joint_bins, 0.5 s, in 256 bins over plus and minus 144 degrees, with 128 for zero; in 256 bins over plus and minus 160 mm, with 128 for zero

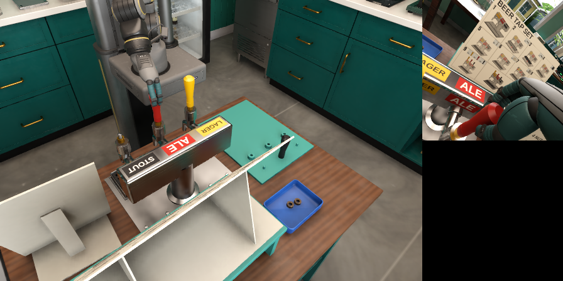R joints 29 -8 -3 122 17 29 -25, 418 -182 299, 4 1 -100, 94 -34 4, 21, tips 13 22 104, 20 55 106, 6 55 105. Torso joints 553. Base. Camera 968 -458 747, -54 46 -71, 63 77 2

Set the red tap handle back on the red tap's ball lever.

128 128 128 127 128 129 128 102 127 116 130 129 139 129 128 137 129 128 128 128 128
